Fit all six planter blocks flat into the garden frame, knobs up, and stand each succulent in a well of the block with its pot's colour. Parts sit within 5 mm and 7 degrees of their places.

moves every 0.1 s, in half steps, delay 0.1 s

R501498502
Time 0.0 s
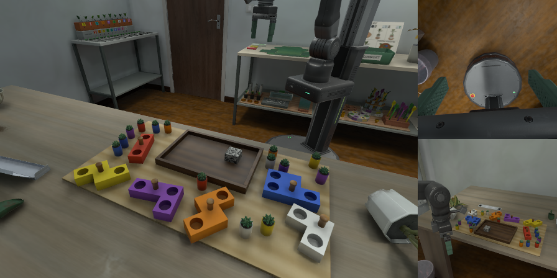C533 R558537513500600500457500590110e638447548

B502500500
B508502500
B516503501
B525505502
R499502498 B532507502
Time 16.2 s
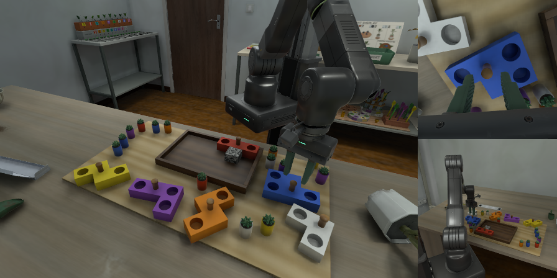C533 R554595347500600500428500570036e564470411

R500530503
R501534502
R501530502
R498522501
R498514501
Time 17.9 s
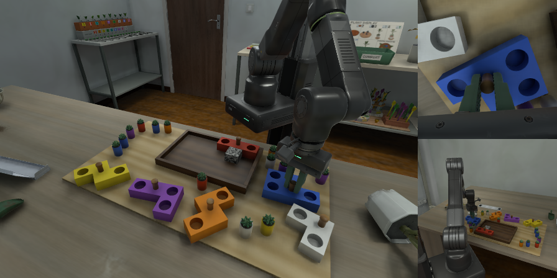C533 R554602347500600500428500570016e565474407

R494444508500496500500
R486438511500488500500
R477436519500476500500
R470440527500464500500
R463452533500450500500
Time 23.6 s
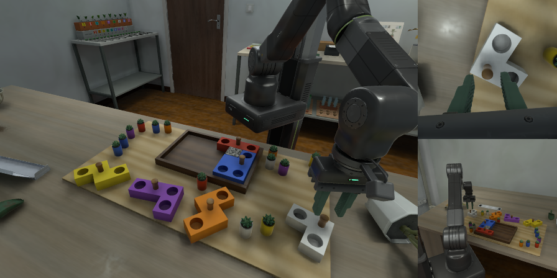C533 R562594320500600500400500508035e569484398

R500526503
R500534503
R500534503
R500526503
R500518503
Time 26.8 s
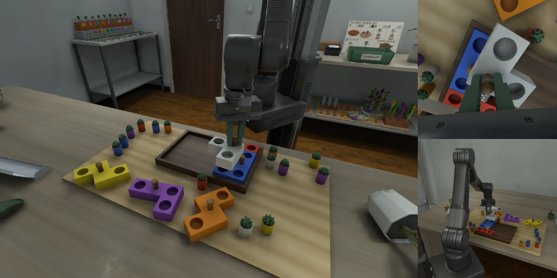C533 R513584372500600500401500487016e544459428

R445532559501496502500
R465532539501496502500
R484526521
R494514508
hold
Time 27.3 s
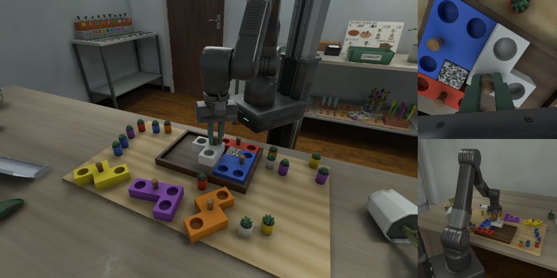C533 R504592381500600500401500484016e538461427

hold
hold
R500508503
R500520503
R501526502
R501524502
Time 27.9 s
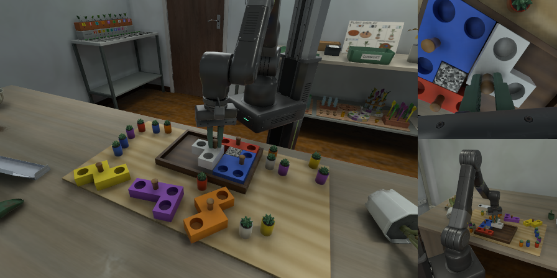C533 R504595381500600500401500484016e538462426

R501522502
R500522503
R498520501
R500516503500500500520
R501508502
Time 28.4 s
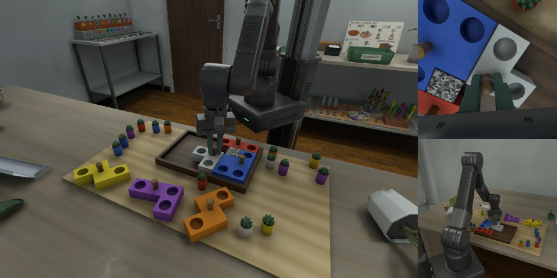C533 R504602381500600500401500484016e536466421

R501502502
hold
hold
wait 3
R500480503
R500462503
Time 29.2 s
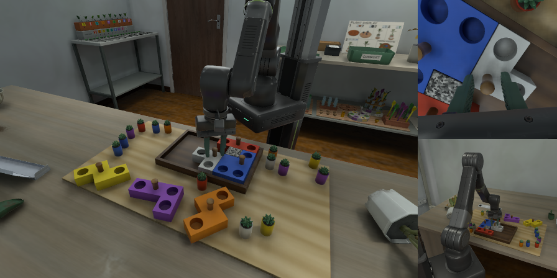C533 R504602381500600500401500484036e536465421

R500448500
R501444494500502500500
R500446474500506500500
R496450451500512500500
R494460424500520500500
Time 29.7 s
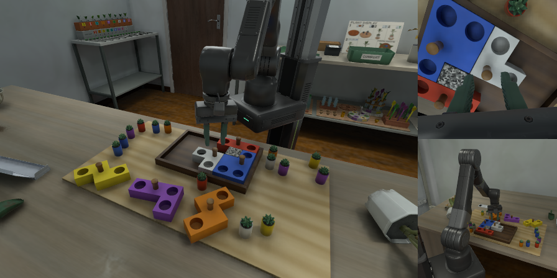C533 R504589378500600500401500486036e539461427

R493470407500528500500
R492484400500532500500
R491494398500536500500
R491508398497536500500
R494520401497532500500
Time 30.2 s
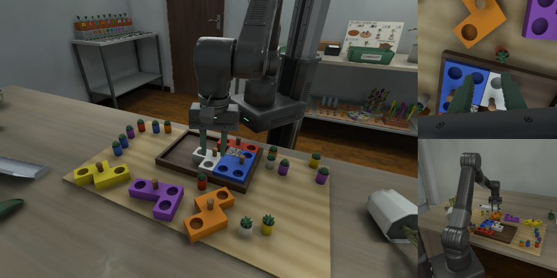C533 R502583350500600501401500516036e538471413

R495532416498524501500
R495540431498518501500
R497540459
R499532483499504498500
R500516497
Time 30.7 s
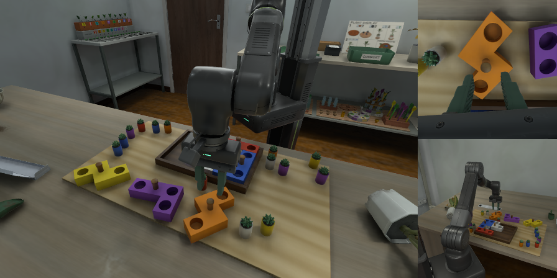C533 R500592332500600500406500533036e536483401

hold
hold
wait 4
R501496502
hold
hold
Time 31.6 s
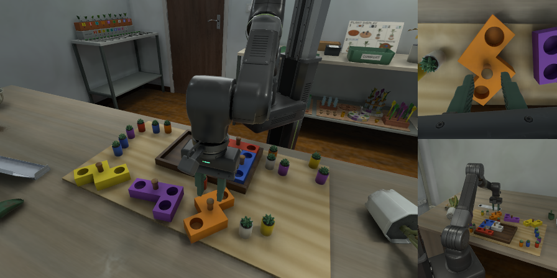C533 R500594331500600500406500534036e536484400

hold
R501512502
R501528502
R501534502
R500532503
R500526503
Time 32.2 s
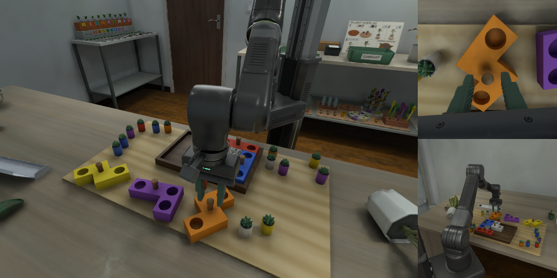C533 R500600331500600500406500533036e535487398

R501518502
R503508503
hold
hold
R500498503498500501464
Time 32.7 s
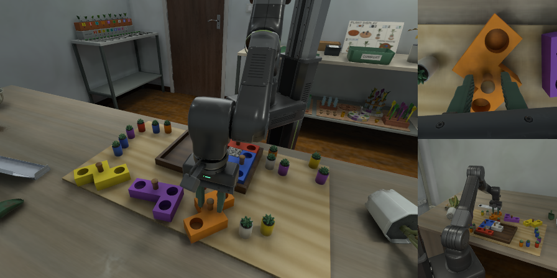C533 R501603331500600500406500533036e535489397

hold
R501498502500500500500
hold
hold
hold
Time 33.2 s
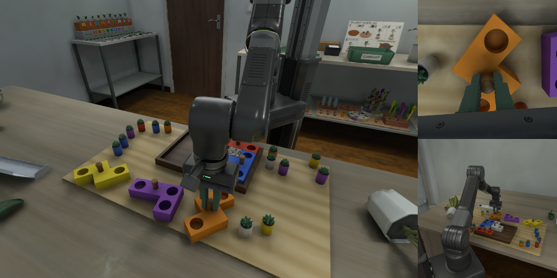C533 R500603331500600500406500534016e535489397

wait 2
R500480503
R500462503
R499448508
R498442517500498500500
R494438534500494500500
R488438551500490500500
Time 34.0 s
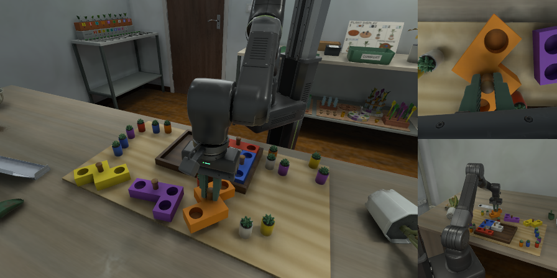C533 R500594333500600500406500533016e536483401

R482444575500484500500
R477454592500478500500
R476470600500474500500
R477484604500470500500
R477494604501468502500
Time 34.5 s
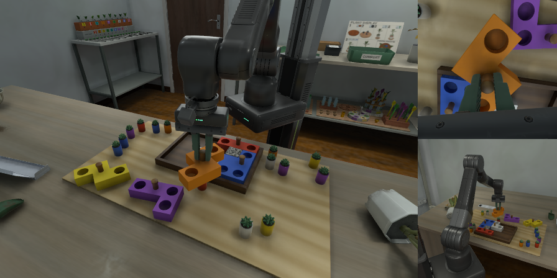C533 R494581356500600499401500514016e535466421

R476498603501468502500
R476502603502468499500
R475506604502468499500
R476512606500470500500
R476518603500472500500
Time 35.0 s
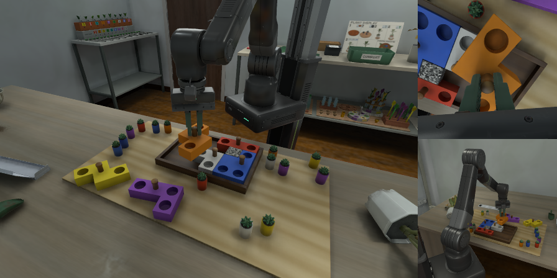C533 R488582381501600500401501486016e533460432

R479526590501478502500
R483530574501486502500
R490532550500492500500
R495528528500496500500
R499516511
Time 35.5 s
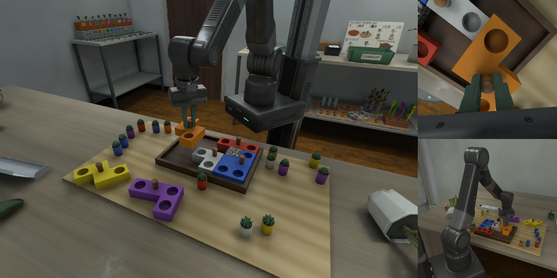C533 R483590403501600499405501468016e527458438

hold
hold
hold
hold
R500508500
R500520500
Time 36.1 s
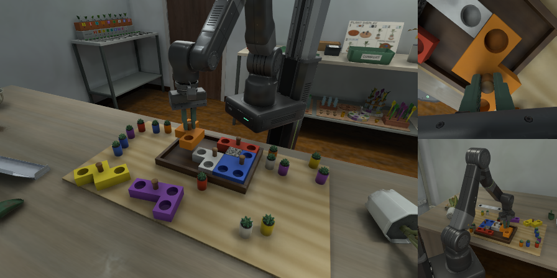C533 R483592404501600500405500468016e526459437

R501524502
R501524502
R501524502
R501524502
R501520502
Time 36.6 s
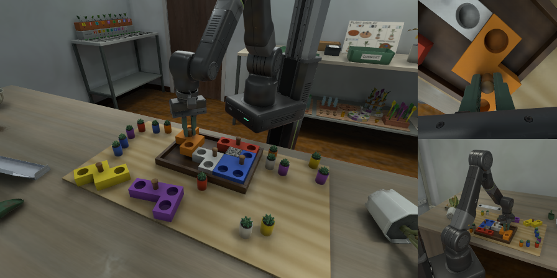C533 R483599403501600500405500468016e523462432

R501516502500500500519
R501508502
hold
hold
hold
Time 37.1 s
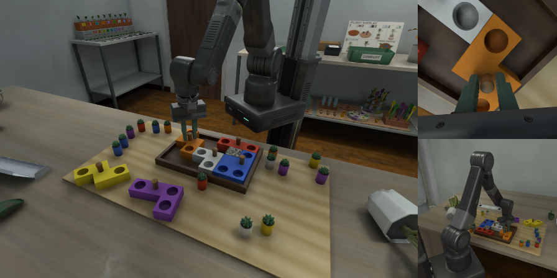C533 R483602403501600500405501468035e522464431

hold
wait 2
R501480502
R500462503
R496448498
R486444493
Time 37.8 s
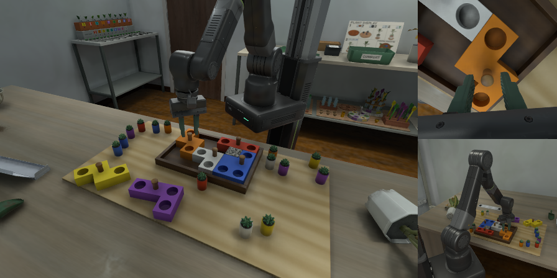C533 R482595403501600500405500468035e525460435

R464448478500504500500
R438456463500508500500
R418466448500510500500
R407474442500514500500
R402482438500516500500
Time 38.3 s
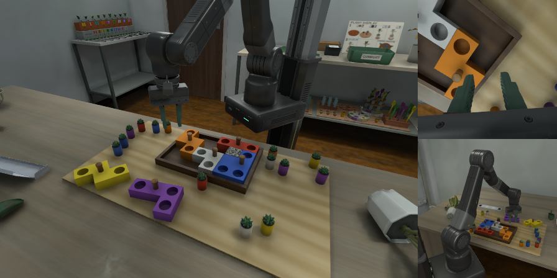C533 R465584392501600500403501476035e519463434

R399490438500516500500
R399498438500518503500
R401506440500518503500
R402512438498516501500
R403520440498516501500
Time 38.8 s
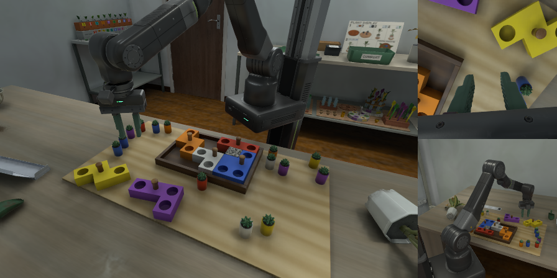C533 R440584376501600500400501490035e507476424

R414530447498512501500
R430538457498508501500
R456536472
R479530487498502501500
R492516496
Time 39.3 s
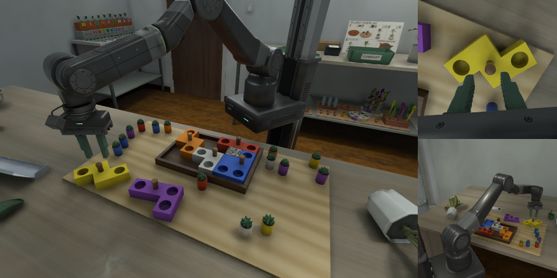C533 R421593364501600500400501499035e492500413

hold
hold
hold
R501512502
R501528502
R501536502
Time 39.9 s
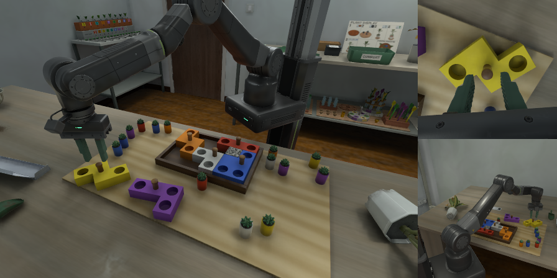C533 R421596364500600500400500499035e491502413

R500532503
R500526503
R501518502
R501508502
hold
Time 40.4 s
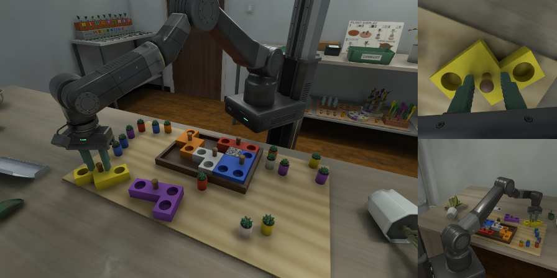C533 R421604364500600500400500499035e490505412

hold
R501498502500500500465
hold
hold
hold
hold
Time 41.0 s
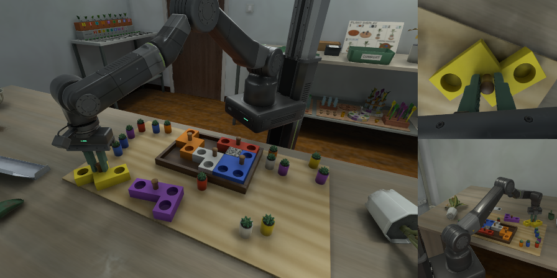C533 R421604364500600500400500499016e490505412

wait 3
R501480502
R505460503500502500500
R515444508500504500500
R531440516500506500500
R553438526500512500500
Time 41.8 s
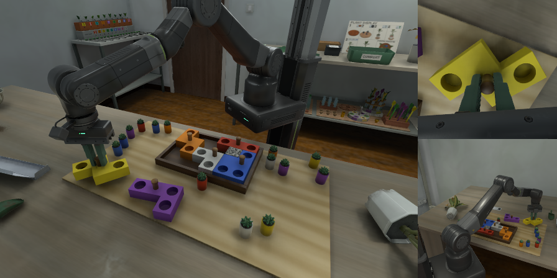C533 R423595365500600500400500501016e494497414

R572440534500518500500
R586450541500526500500
R594462544500532500500
R595472546500534500500
R595482546502536499500
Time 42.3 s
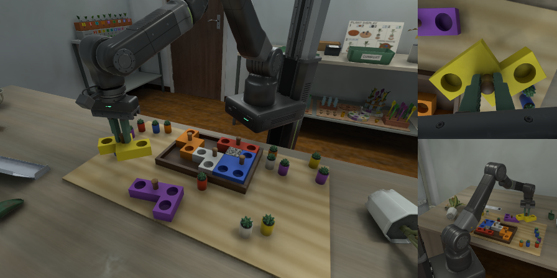C533 R444583375499600499403499523016e510474424

R595490546500540497500
R595496543499540498500
R595498546500540500500
R595498546502540499500
R595498546500538497500
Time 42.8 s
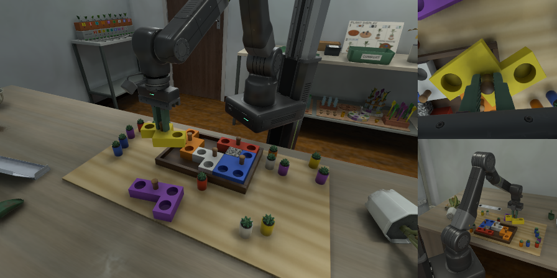C533 R470581387499600500418500557016e525461434

R598498546499536498500
R599500548500534500500
R595508546502528499500
R576526536502520499500
R552542525500512500500
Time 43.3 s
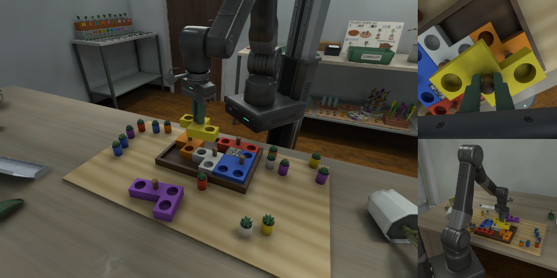C533 R496583399500600500439500579016e538454442

R527544514499506498500
R511536507
R503520503
hold
hold
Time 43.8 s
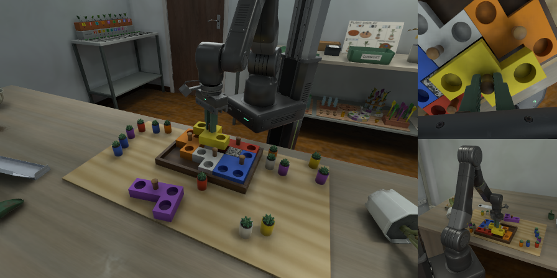C533 R501592401500600499442501582016e537456438

R501508502
R501520502
R501526502
R500524500
R501524502
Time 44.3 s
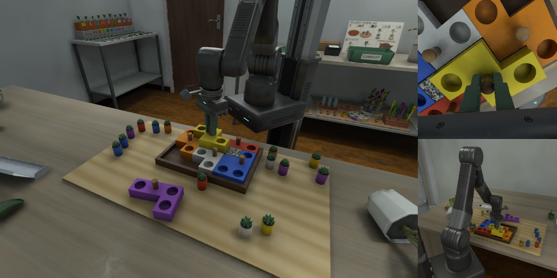C533 R501596401500600499442501582016e535458434

R501524502
R501522502
R501518502500500500520
hold
R500502503
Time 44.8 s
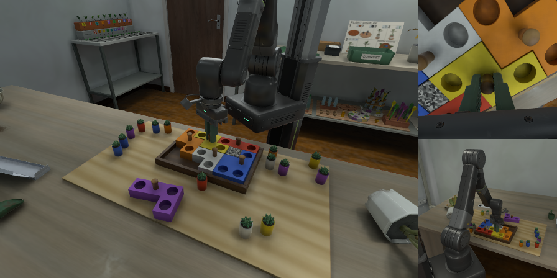C533 R501602401500600500442500582016e533461429

hold
hold
hold
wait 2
R501480502
R501462502
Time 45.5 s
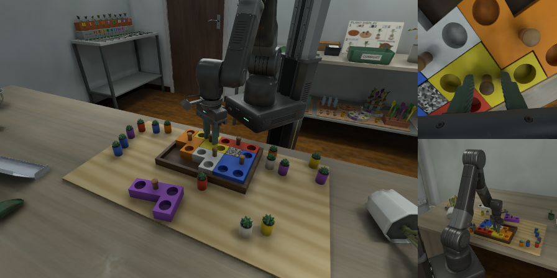C533 R501601401500600500442501582036e533460430

R500450500
R496448495500502500500
R484448477
R470452457500504500500
R455460436500508500500
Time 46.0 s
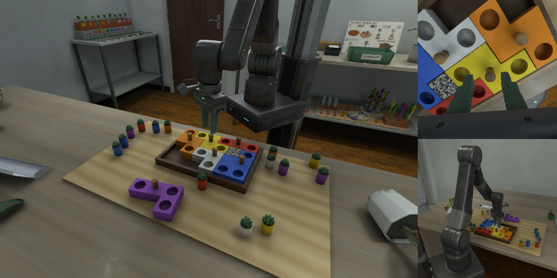C533 R499589398500600499443501582036e537456438

R444468419500510500500
R437480412500512500500
R436488407500514500500
R436496407500516500500
R437504409498516501500
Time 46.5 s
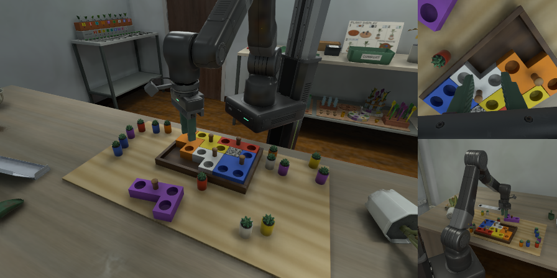C533 R481583372501600500454500589036e528465425

R437514412498514501500
R438522413498512501500
R447532424500510500500
R459536441500506500500
R475534464498504501500
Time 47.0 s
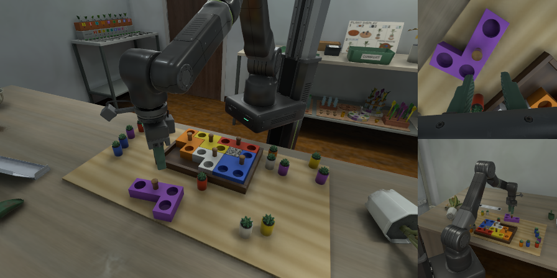C533 R467589351501600501464500593036e519479412

R489528483
R496516495
hold
hold
hold
R501512502
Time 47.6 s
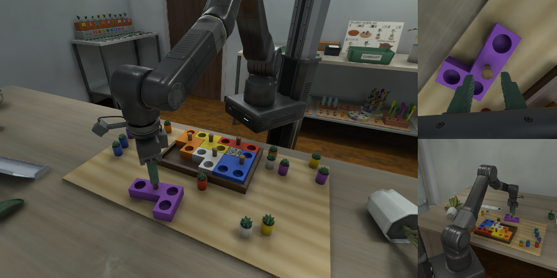C533 R464594347500600500465500594036e516486407

R501528502
R500536503
R500532503
R500526503
R501518502
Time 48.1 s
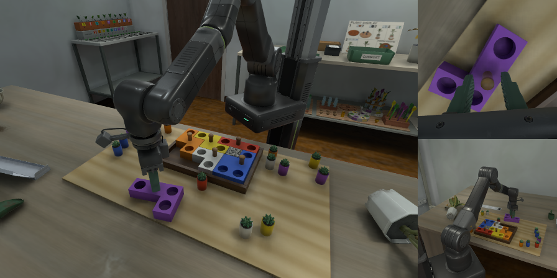C533 R464603347500600500465500594036e515490404

R501508502
hold
hold
R500498503500500500464
hold
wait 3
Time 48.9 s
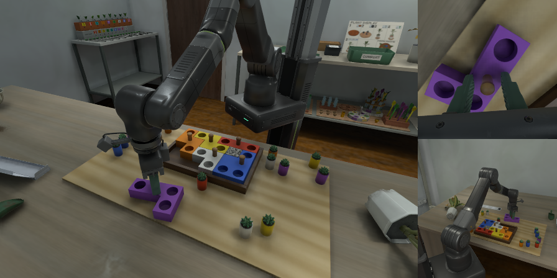C533 R464604347500600500465500594021e514491404

hold
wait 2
R503478503
R503460503500498500500
R505446509498488501500
R506444516500478500500
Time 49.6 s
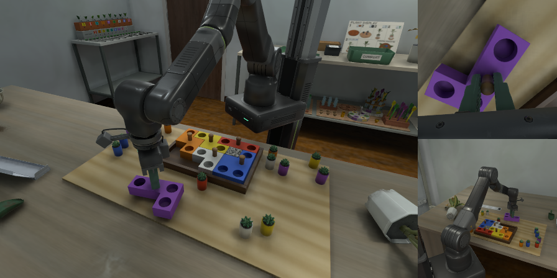C533 R464599348500600500463500593016e516487406

R509444524500464500500
R512452527500450500500
R514460530500438500500
R514468533500428500500
R513474531500424500500
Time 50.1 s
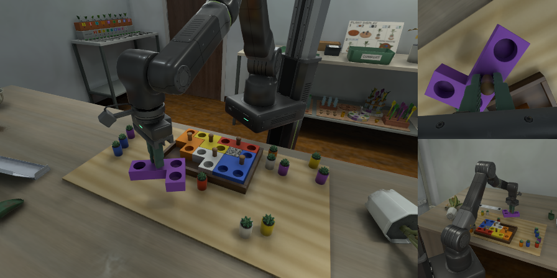C533 R467587353500600500431500573016e519479412

R511480529500422500500
R511486529500420500500
R513490528500420500500
R512492527500420500500
R512494527500420500500
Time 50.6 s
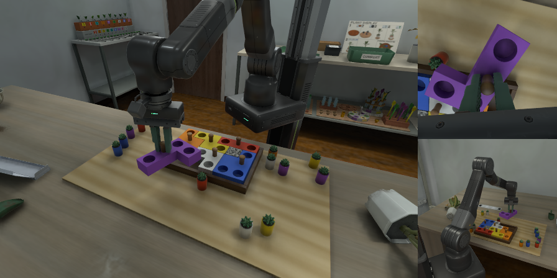C533 R470583361500600500400500507016e522472418

R510498528500420500500
R512500527500420500500
R512500527500420500500
R513500528500420500500
R511502529500420500500
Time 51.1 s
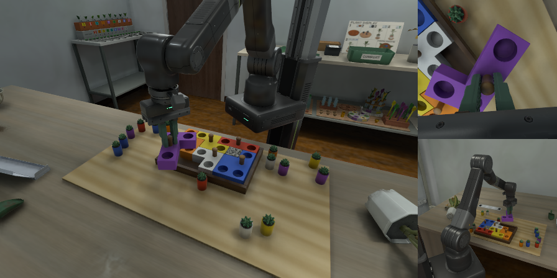C533 R473583368500600500428500431016e524468423

R511506529500420500500
R513510531500422500500
R514514533500426500500
R514518533500434500500
R513522528500446500500
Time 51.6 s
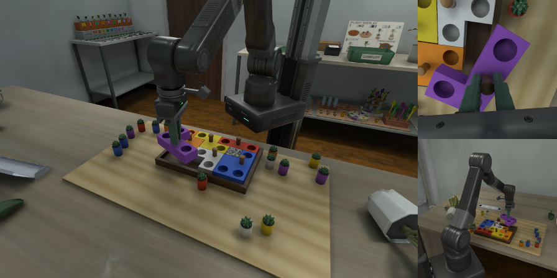C533 R477586376500600500492500400016e525466426

R509526521500464500500
R507524515500480500500
R504514507
R503504503500498500500
R501498502
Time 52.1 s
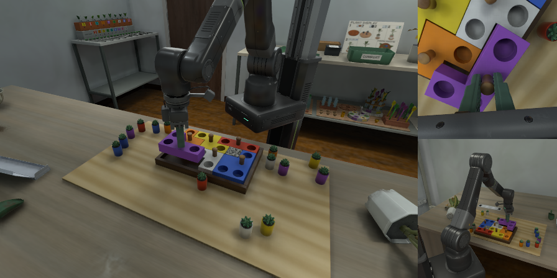C533 R478592380500600500516500401016e524466425

hold
R500498503
R500508503
R501520502
R501524502
R501522502
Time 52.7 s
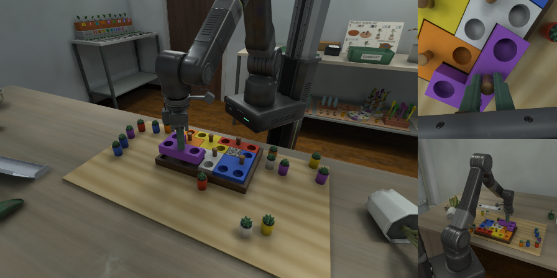C533 R478594380500600500516500401016e523468424

R501522502
R501522502
R501520502
R501516502500498500519
R500508503
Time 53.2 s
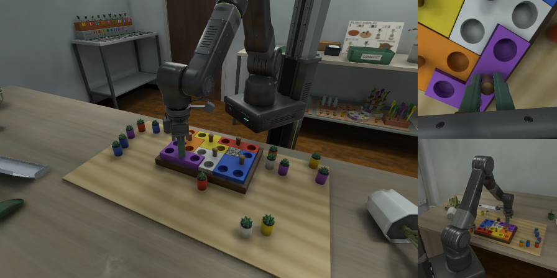C533 R478601380500600500516500401016e522471420

hold
hold
hold
hold
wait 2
R501480502
